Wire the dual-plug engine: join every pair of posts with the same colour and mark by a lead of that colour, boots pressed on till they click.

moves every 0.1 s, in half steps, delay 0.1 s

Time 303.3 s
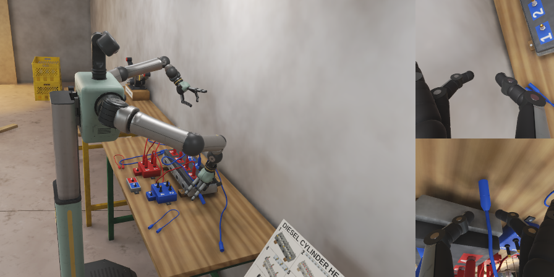C523 R514742646480596518436502423033t500474645i523600631m500525646r477602629e494645573 L491664784566569470426567493034t500526645i523399631m500475647r477398629e374631786

L482514542472450510500
L481516540473452508500
L481520540471452507500
L480520542471450507500
L481524540469450506500
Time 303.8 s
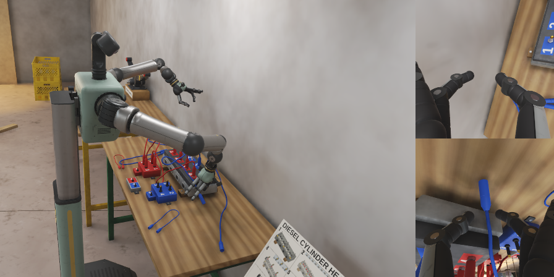C523 R514742646480596518436502423033t500474645i523600631m500525646r477602629e494645573 L486669796570570484436551443034t500526645i523399631m500475647r477398629e366634786

L481528540470452505500
L481536540469452504500
L481538540469452504500
L481544540468452501500
L483546536470456500500
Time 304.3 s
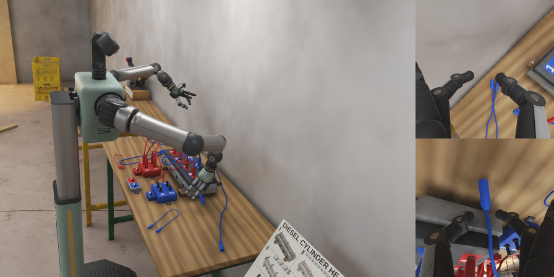C523 R514742646480596518436502423033t500474645i523600631m500525646r477602629e494645573 L481678808571570496469526409034t500526645i523399631m500475647r477398629e361637786

L486538526477466501500
L490526515484478500500
L494512506494490499500
hold
L498496495500500500500
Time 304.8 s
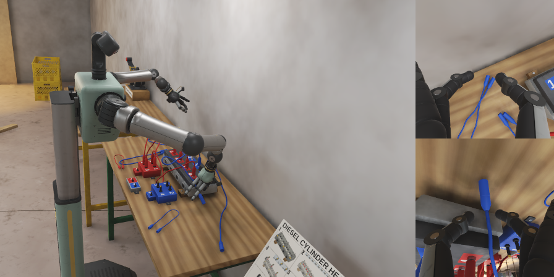C523 R514742646480596518436502423033t500474645i523600631m500525646r477602629e494645573 L478687816572570502495507400034t500526645i523399631m500475647r477398629e358640786

hold
hold
L499498497
hold
R501502494503498504500
R507508488507494508500
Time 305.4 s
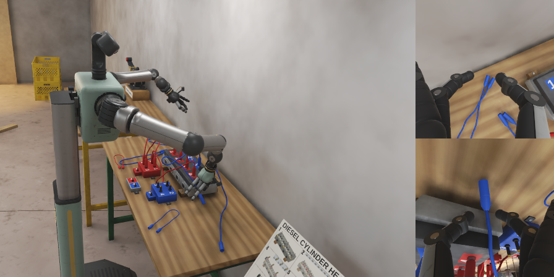C523 R514742646480596519436501423033t500474645i523600631m500525646r477602629e494645574 L478687815572570501495507400034t500526645i523399631m500475647r477398629e358640786

R509514482510490512500
R509514480510490512500
R505512487507492508500
R499510493
R494512499
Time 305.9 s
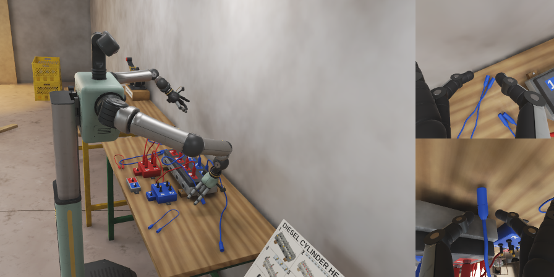C523 R516745643470593523442502419033t500474645i523600631m500525646r477602629e494647575 L479687815572570501495507400034t500526645i523399631m500475647r477398629e358640786

R492516502
R492516502
R495514502
R496508500
hold
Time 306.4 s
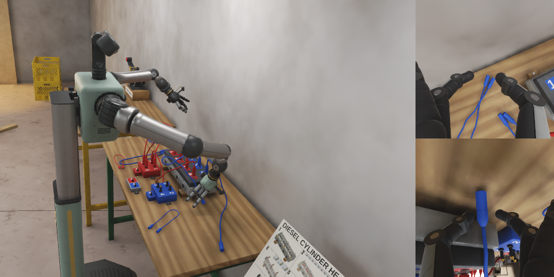C523 R514749644470593523442501419033t500474645i523600631m500525646r477602629e494649576 L478687815572570501495507400034t500526645i523399631m500475647r477398629e358640786

hold
Ri500502498
Rt500504500m500496500
Rt500505500m500495500
hold
Rt500505500m500495500
Rt500505500m500495500
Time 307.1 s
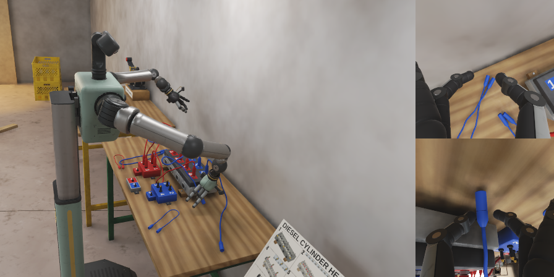C523 R514749644470593523442502419026t500477645i523600632m500521646r477602629e494650576 L478687815572570501495507400034t500526645i523399631m500475647r477398629e358640786

Rm500495500
Rt500505500m500495500
Rt500505500m500495500
Rt500502500m500495500
Rt500509496i500502498m500484493r500499501
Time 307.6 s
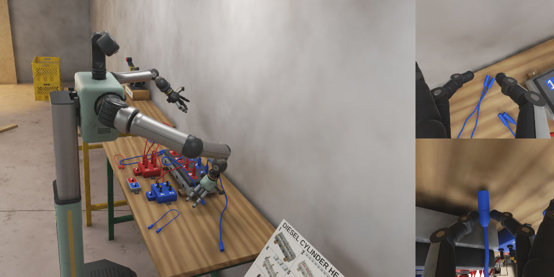C523 R514749644470593523442502419015t500483645i523600632m500515647r477602629e494650576 L478687815572570501495507400034t500526645i523399631m500475647r477398629e358640786

Rt500525487i500499500m500462476r500495505
Rt500538474i500497503m500449454r500494505
Rt500539472i500495504m500449452r500494505
Rt500539472i500495504m500449453r500494505
Ri500495504r500494505
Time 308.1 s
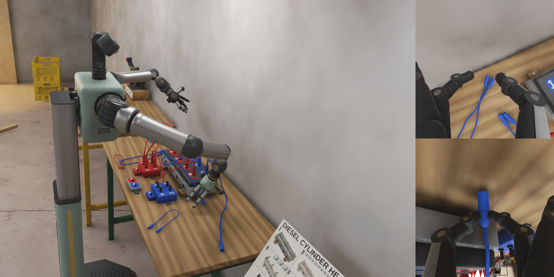C523 R514749644470593523442502419008t500486643i523596635m500511645r477597634e494650576 L479687815572570501495507400034t500526645i523399631m500475647r477398629e358640786

Rt500538474i500495503r500493505
Rt500536476m500450456r500495503
Rt500519491i500501500m500471484r500500499
Rt500500499m500499500r500505497
Rt500499500i500503498m500500501r500504498
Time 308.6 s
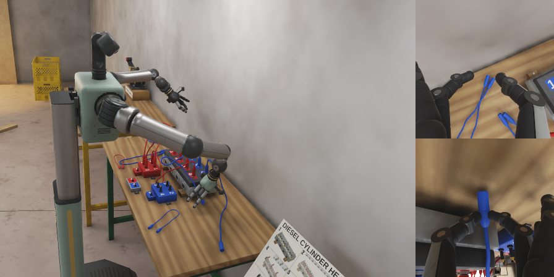C523 R514749644470593523442502419008t500486643i523589639m500512645r477589639e494650576 L478687815572570501495507400034t500526645i523399631m500475647r477398629e358640786

Ri500501499m500500499r500501500
Rt500500499i500501500r500501500
Rt500499500m500500499
Rt500495500i500501500m500505499r500502498
Rt500489501i500506496m500511500r500505496
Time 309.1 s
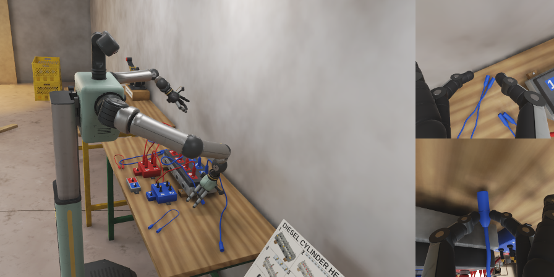C523 R514749644470593523442502419014t500483643i523592638m500515646r477593637e494650576 L478687815572570501495507400034t500526645i523399631m500475647r477398629e358640786

Rt500488501i500507494m500511500r500508494
Rt500493501i500508493m500507501r500509493
Rr500507494
Ri500504496r500504496
R504484493i500503498
